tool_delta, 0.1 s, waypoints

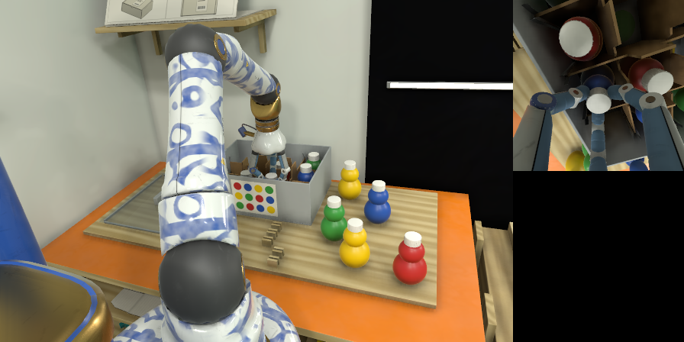R -6 494 927, -1 100 9, 94 -2 33, 28, tips 0 -22 147, 19 11 146, -19 10 147. Base. Camera 617, -4 45 89, 100 9 0

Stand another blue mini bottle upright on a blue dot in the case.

R500500500503499500504t500497500i502501500m498501500 B500500500
